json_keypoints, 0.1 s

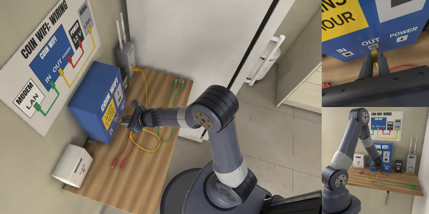R 582 -15 57, 73 20 -65, 26 -96 0, 14. Camera 232 288 988, 23 -43 -87, -84 -53 4
{"arm": {"points": [493.6, -39.0, 135.1, 577.2, 1.2, 57.0, 586.1, -31.7, 57.1]}}

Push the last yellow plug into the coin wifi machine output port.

{"arm": {"points": [499.0, -37.2, 135.4, 584.2, -1.5, 57.8, 590.7, -25.3, 57.9]}}
